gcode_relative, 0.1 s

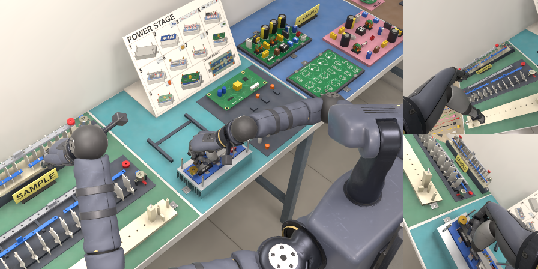R 532 45 80, 9 6 -99, 84 53 11, 0, tips 21 44 80, 17 49 125, 6 44 75, -10 40 67, -22 38 59. L 540 419 353, 0 0 -100, -99 -17 0, 96, tips 15 12 123, 21 -106 124, 4 -106 125, -13 -107 122, -28 -104 102. Base. Camera -208 688 1333, 49 -44 -75, -65 -76 1

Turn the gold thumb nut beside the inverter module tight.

T1 G91 G1 X-2.9 Y10.3 Z0.0
M100 (base) -0.1 0.0 -0.1
